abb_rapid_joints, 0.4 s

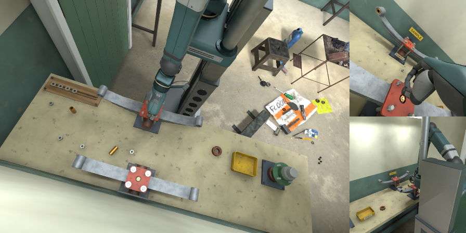R joints -79 42 131 -30 0, 130 442 157, 0 0 -100, 19 98 0, 0, tips 17 40 106, 20 51 108, 6 44 68. Torso joints 824. Base. Camera 112 741 866, -9 -41 -91, -95 -24 21
MoveAbsJ [-79.1,42.3,131.1,-30.2,0.1], vmax, fine, tool0;
g_MoveTo 0.0;
Set_thumb [17.3,39.6,105.9];
Set_index [19.6,51.1,107.9];
Set_middle [6.3,43.5,68.4];
Set_torso [824.3];
Set_base [0.0,0.0,0.0];

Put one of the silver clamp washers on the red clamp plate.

MoveAbsJ [-70.6,37.9,131.2,-25.9,0.0], vmax, fine, tool0;
g_MoveTo 16.5;
Set_thumb [17.3,24.8,105.9];
Set_index [17.4,70.2,107.5];
Set_middle [6.3,43.5,73.6];
Set_base [-0.1,0.0,0.0];
